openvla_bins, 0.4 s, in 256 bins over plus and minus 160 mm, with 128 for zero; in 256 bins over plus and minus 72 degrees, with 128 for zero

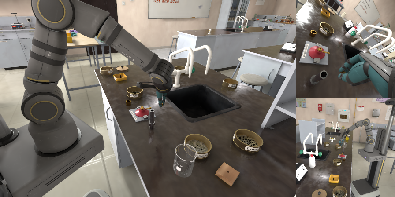R 57 22 680, -2 85 52, 28 -49 82, 4, tips 13 30 104, 21 45 105, 6 48 105. Camera 503, 2 -85 -52

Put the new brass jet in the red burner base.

84 106 172 128 104 114 0 128 128 128 128 128 128 128 128 128
